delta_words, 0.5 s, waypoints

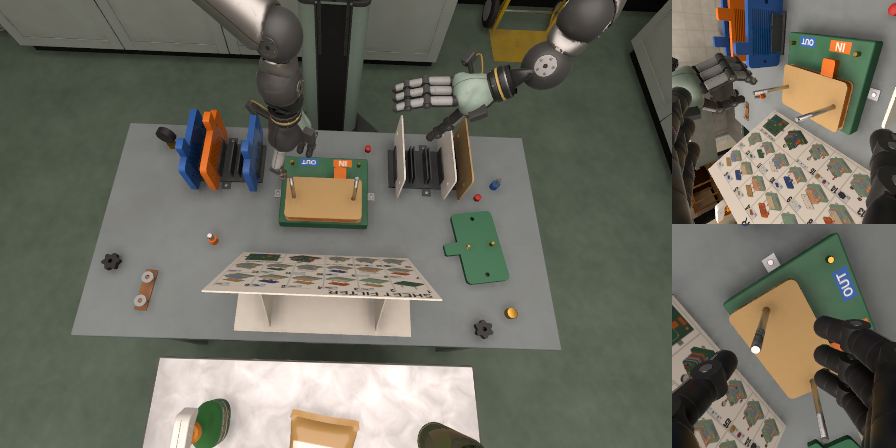R -78 707 435, 1 100 -1, 46 0 89, 58, tips 0 -45 145, 23 30 147, 0 30 147, -23 31 147. L 183 612 477, -78 63 2, 63 78 -3, 126, tips 0 76 145, 23 -74 147, 0 -74 146, -23 -74 147. Base. Camera 906, 2 93 37, 100 -3 0

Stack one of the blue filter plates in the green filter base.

R left 56 down 5 away 29 cw 30 close 27t500520500i500492500m500491500r500491500 L right 0t500500500i500500499m500500500r500500500 B500500500
